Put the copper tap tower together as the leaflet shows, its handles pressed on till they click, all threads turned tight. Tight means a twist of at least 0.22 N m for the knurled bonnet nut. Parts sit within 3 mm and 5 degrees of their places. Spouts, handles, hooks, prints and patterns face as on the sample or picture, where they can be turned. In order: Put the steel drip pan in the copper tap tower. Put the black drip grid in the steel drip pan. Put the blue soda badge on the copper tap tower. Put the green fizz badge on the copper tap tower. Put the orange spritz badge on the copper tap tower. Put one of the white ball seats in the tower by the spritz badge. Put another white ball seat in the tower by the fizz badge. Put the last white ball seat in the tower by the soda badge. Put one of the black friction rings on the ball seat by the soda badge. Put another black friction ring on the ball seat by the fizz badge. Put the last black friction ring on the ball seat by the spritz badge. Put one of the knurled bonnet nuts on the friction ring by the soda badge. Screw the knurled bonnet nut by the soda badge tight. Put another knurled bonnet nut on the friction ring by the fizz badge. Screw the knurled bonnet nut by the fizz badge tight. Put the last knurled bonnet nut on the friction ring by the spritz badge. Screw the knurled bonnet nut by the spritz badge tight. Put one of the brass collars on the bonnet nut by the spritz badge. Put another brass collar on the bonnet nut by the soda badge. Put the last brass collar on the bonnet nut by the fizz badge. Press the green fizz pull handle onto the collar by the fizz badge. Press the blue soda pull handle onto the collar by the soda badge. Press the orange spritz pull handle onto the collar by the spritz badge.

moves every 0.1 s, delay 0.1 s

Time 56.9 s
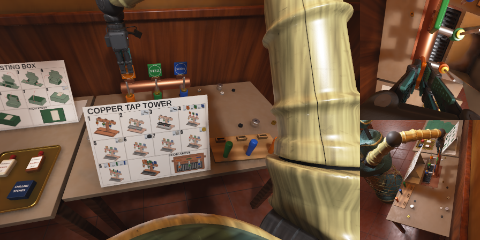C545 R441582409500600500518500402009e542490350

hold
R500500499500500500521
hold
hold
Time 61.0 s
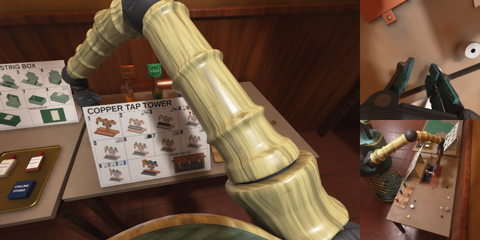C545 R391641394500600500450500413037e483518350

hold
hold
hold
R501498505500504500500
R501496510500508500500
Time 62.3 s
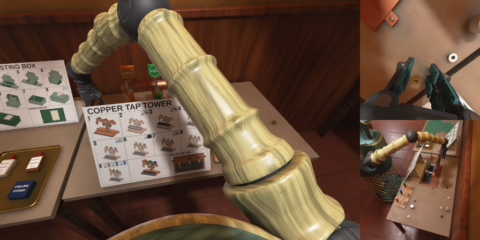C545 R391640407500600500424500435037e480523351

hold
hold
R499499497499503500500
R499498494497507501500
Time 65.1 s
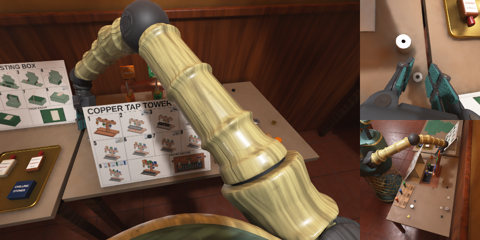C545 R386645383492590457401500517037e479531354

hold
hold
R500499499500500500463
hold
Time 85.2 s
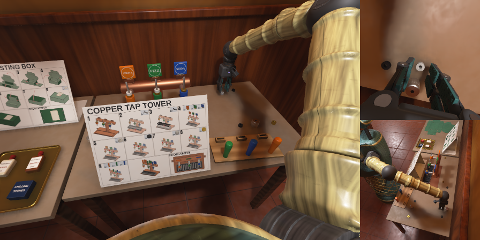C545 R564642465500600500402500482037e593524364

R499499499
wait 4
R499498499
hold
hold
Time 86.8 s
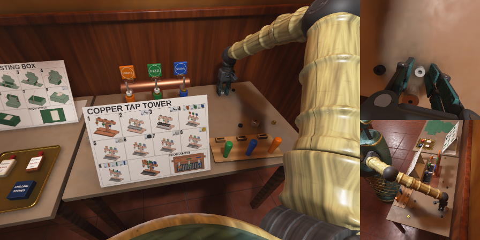C545 R564647465500600500402500482037e592526365

R499499500500500500463
hold
hold
hold
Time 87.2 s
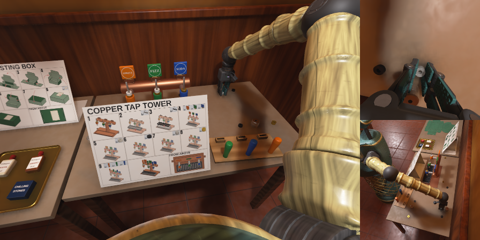C545 R564647465499600500402499482018e592526365

hold
hold
R499492499
R498483498
R496473496
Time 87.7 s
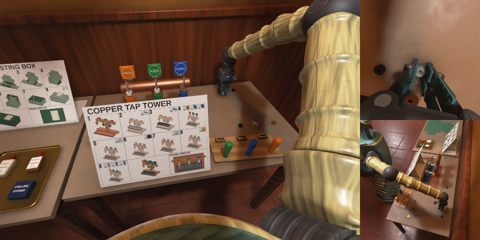C545 R564645465499600500402499482018e592524364

R493467492e504482489
R487462486e504475485
R481461479e502470482
R476461474e499468480
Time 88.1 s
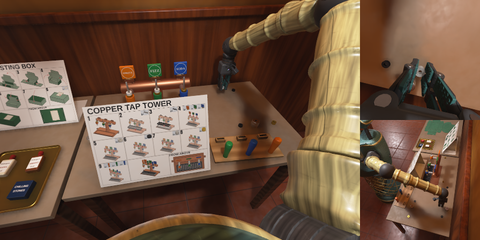C545 R560631460499600501402500482018e594514358

R474464471e498469479
R474466469e498470479
R473467469
R472467469
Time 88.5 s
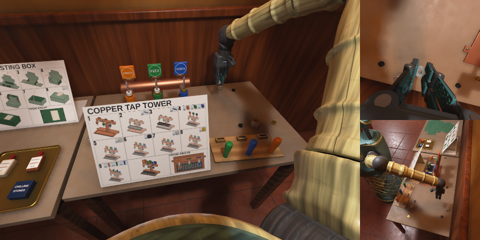C545 R549616448500600501402500482018e593500348

R472468468
R472468468e495476479
R471469468e496478479
R471470468
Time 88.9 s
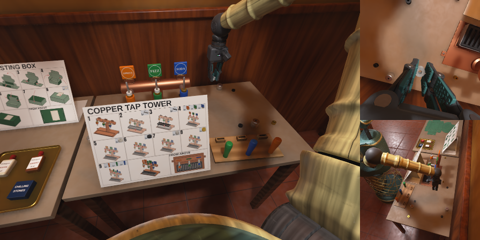C545 R537602434500600501402500482018e591488338

R470470468
R469469468
R469470468e492481480
R469472468
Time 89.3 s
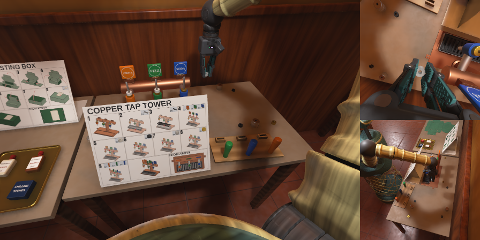C545 R524589420500600501402500482018e587478328

R468474468
R466476468
R466479470e487486485
R470486474e489490489
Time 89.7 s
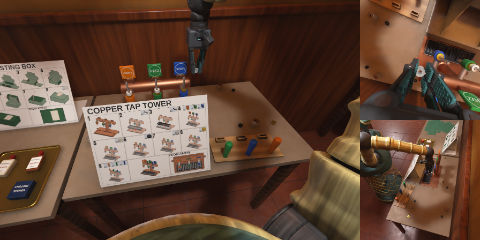C545 R510578406500600501402500482018e581470320

R477494480e489492493
R485502487e493496498
R493506494e496500502
R498506499e499502502
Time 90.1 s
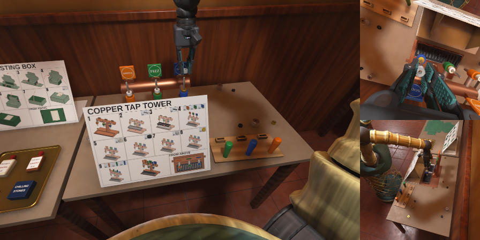C544 R502576398500600500402500482018e577468318

Re500501501
hold
hold
R500504500
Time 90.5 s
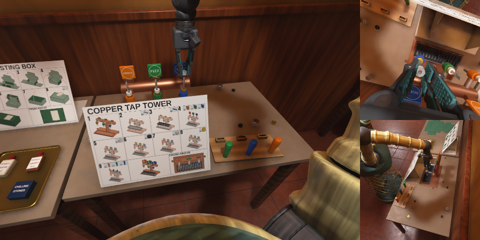C545 R502577398500600500402500482018e577468318

R500507500
R500509500
R500510499
R499515499
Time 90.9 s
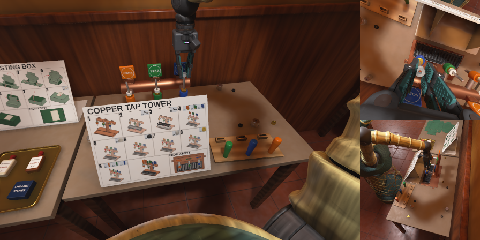C545 R502580398500600500402500482018e576469319

R499521500
R500525500e497507512
R500525499e498507512
R500520499e496505509
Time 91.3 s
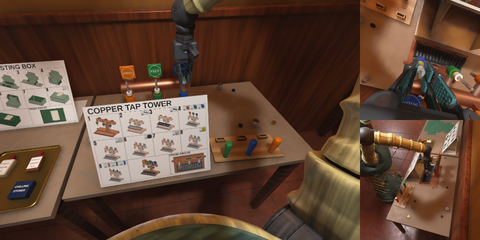C545 R502590398500600500402500482018e575471324

R499513500e496503506
R499506500e498502503
Re500500501
hold
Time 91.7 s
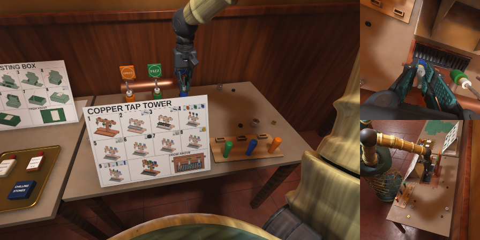C545 R502595398500600500402500482018e574472325

hold
R499500499500500500519
hold
hold
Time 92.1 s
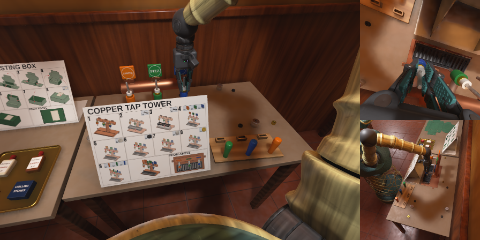C545 R501595398500600500402500482023e574472325

R500499500
hold
hold
hold
hold
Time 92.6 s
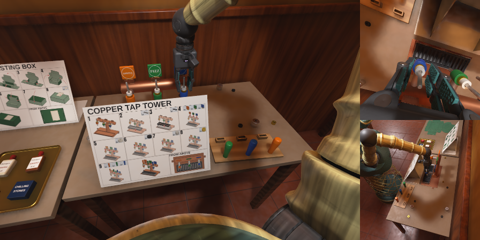C545 R502595398500600500402500482037e574472325

hold
hold
R500501500
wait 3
R500489499
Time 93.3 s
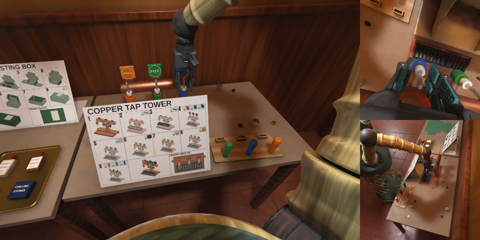C545 R502595398500600500402500482037e574472326

R500477500
R499466500e509494487
R500462500
R505468499
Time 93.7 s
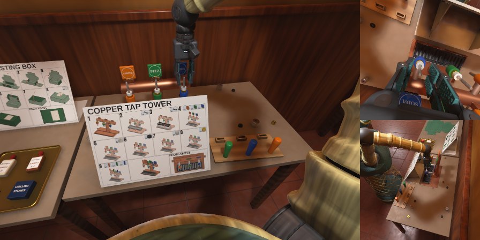C545 R502582398499600500402499482037e577470320

R511477499
R523491499
R535503499500500501500e529505492
R542515498e534509494
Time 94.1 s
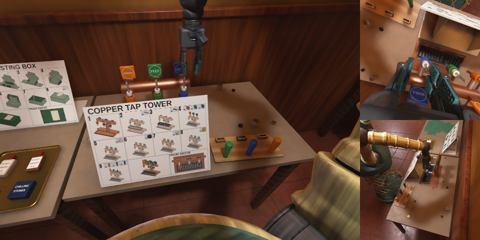C545 R512577398499600500402499482037e586469315

R545524498e532510496
R543530497e528511498
R541533497e524511499
R540535497e521511500
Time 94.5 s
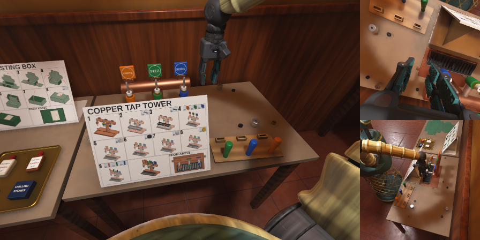C545 R531589397498600500402498482037e599474314

R539535497e520511502
R538536497e519512503
R537537497e518513504
R537538496500500499500e516513504
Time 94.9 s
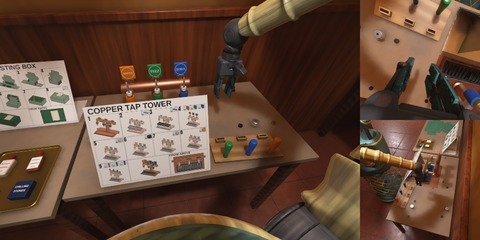C545 R548606396498600500402498482037e608480316

R536538497e515513505
R536538497e514514506
R535538496e514514507
R534538496500500499500e512515509
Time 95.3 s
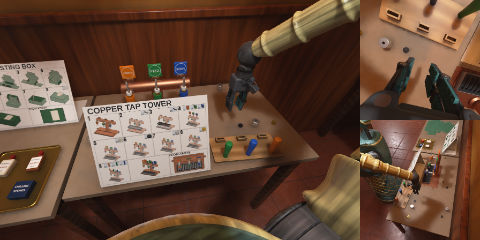C545 R564623395499600500402499482037e615487318

R531538497e510515511
R523535498e506514512
R515529499e502512513
R507521499501500499500e499508511
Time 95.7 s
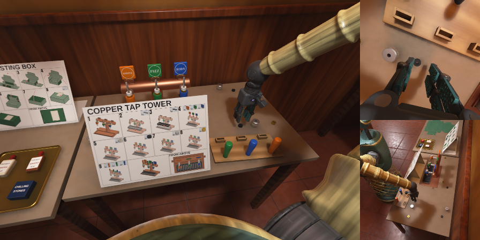C545 R574638394499600500402499482037e619493323

R502514499e497505509
R500506499e497502505
Re498500501
hold
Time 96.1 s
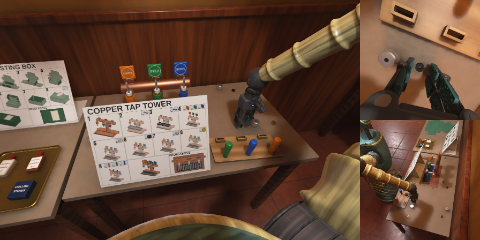C545 R575642394500600500402500482037e618494325

hold
R500506500
R500512500
R499513500
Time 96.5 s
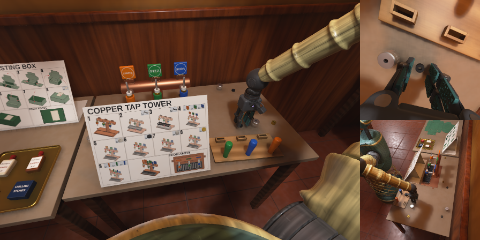C545 R575645394500600500402500482037e617495327

R499510500
hold
R500501500
R500500500500500500463
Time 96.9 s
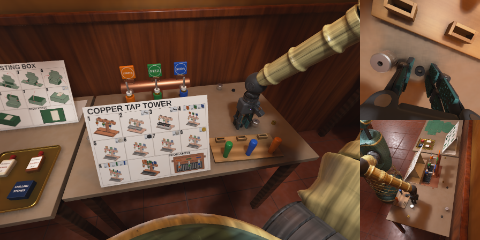C545 R575647394500600501402500482037e616496329

Re502502500
hold
hold
hold
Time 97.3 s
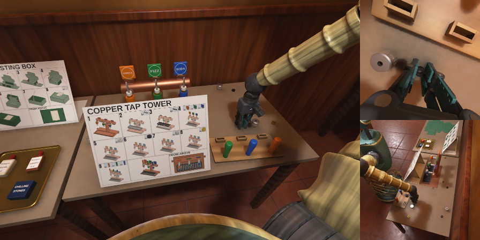C545 R575647394500600500402500482018e617497329

hold
R499491500
R498480500
R494468500500503500500e503487482
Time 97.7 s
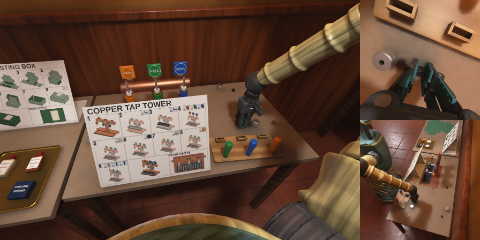C545 R575643394500600501402500482018e617495326

R487460500500506500500e499483480
R478456501500509500500e488478482
R470455501499512500500e479475486
R465456502499515500500e475475489
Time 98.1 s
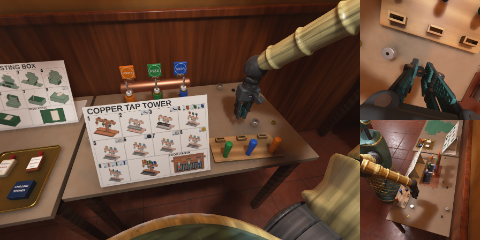C545 R566625395500600501400500495018e613485319

R463458502500516500500e473476491
R462460502500516501500
R461460502499517501500
R460461502499517501500
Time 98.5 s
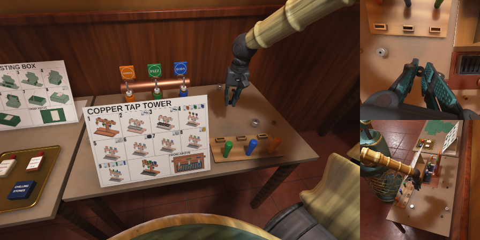C545 R550607396500600500402500520018e599474314

R459461502500517500500e468480490
R459462502500517500500e468482490
R459463502500517501500
R457465503500517501500
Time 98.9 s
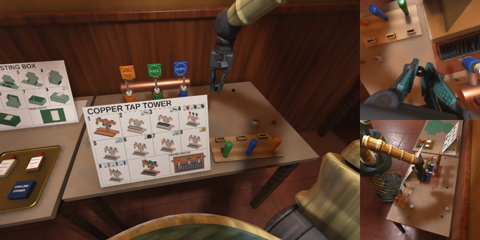C545 R532591396500600501411499545018e584466310

R456466502499518500500
R454470503500518500500e458487493
R454475503500518500500e460491496
R459484503500515500500e462494498
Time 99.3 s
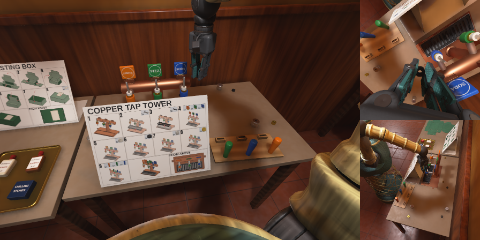C545 R512578397500600500426500567018e565460306

R466492503500512500500
R479501502500508501500
R491507501500504501500
R499507500
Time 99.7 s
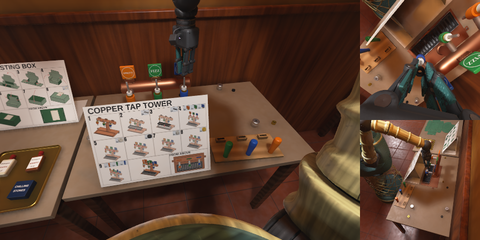C545 R502577398500600500435500576018e555459307

R500502500
hold
hold
R500504500
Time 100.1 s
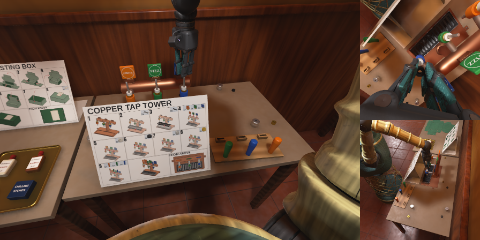C545 R502578398500600500435500576018e554459307

R500508500
R500512500
R500514500
R500520500
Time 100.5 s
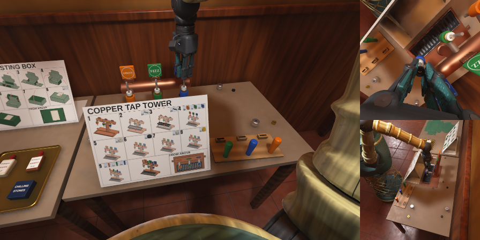C545 R502582398500600500435500576018e553460309

R500525500
R499523500e497505512
R500517499e499504509
R500508499e499502504
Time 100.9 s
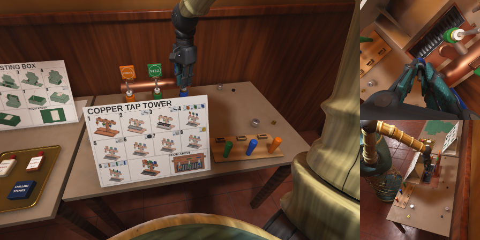C545 R502592398500600500435500576018e551462314

Re500501501
hold
hold
R500500500500500500519
hold
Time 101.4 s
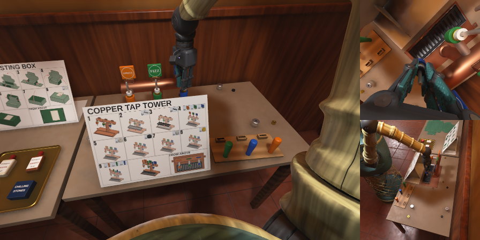C545 R501593398500600500435500576018e551463315

hold
hold
hold
hold
R500488500
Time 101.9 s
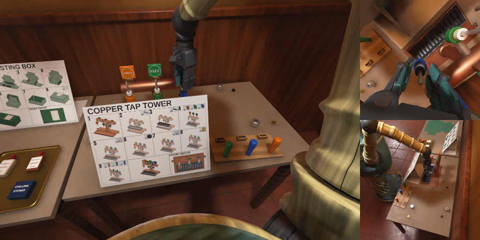C545 R502593398500600500435500576037e551463315

R500477500
R500470499
R500469499
R504474503e510496491
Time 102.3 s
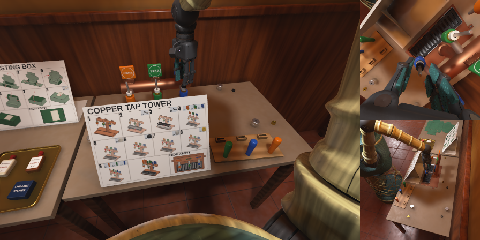C545 R502583398500600500435500576037e553460309

R510483508500501500500
R521497517500503500500
R530508525500504500500
R535516530500504500500e515513522
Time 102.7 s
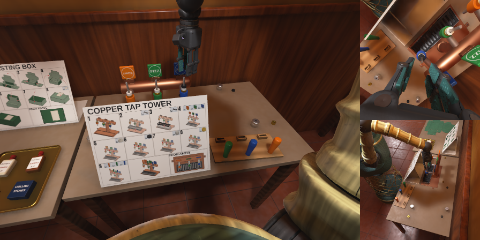C544 R508578404500600500437500578037e558461311

R538522532500504500500
R537524533500504500500
R536525532500504500500
R536526532501504500500e514519527
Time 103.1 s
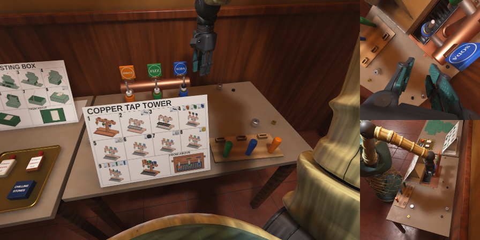C545 R524587418499600499442500582037e564468323

R536526533501505500500e514520528
R536527533501505499500e511522528
R534527533501504499500
R534527532501504500500
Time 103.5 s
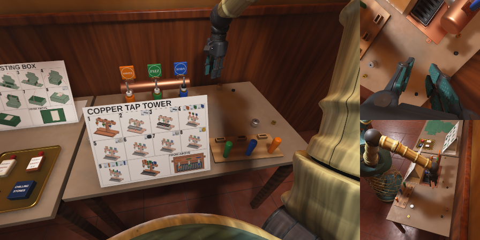C545 R540599432499600500448500585037e570478335

R535527533501504500500
R535527533500505499500
R534527533500505499500e511530527
R534527533501504500500e514532526
